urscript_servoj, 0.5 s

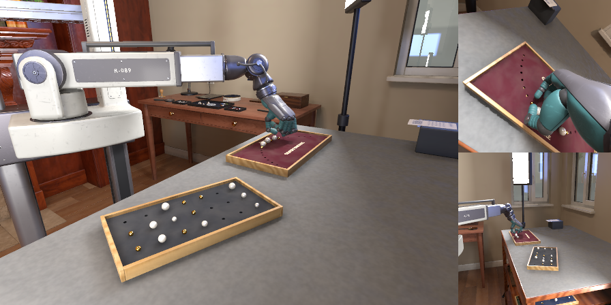R joints -62 90 104 -18 -68 42, 387 565 21, -14 -6 -99, 91 39 -16, 1, tips 18 32 104, 18 61 104, 7 35 80, -8 30 74, -18 31 66. Torso joints 601. Camera 998 -50 282, -77 53 -34, 57 82 -2
servoj([-1.0854, 1.5637, 0.104, -0.3178, -1.1854, 0.7400])
rq_move(253)
set_thumb([0.018, 0.032, 0.104])
set_index([0.018, 0.061, 0.104])
set_middle([0.007, 0.035, 0.080])
set_ring([-0.008, 0.030, 0.074])
set_little([-0.018, 0.031, 0.066])
set_torso([0.601])

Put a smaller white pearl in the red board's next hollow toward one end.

servoj([-0.9444, 1.6137, 0.061, -0.2251, -1.1613, 0.4969])
rq_move(224)
set_thumb([0.017, 0.027, 0.103])
set_index([0.017, 0.069, 0.105])
set_middle([0.007, 0.036, 0.085])
set_ring([-0.008, 0.031, 0.078])
set_little([-0.018, 0.032, 0.070])
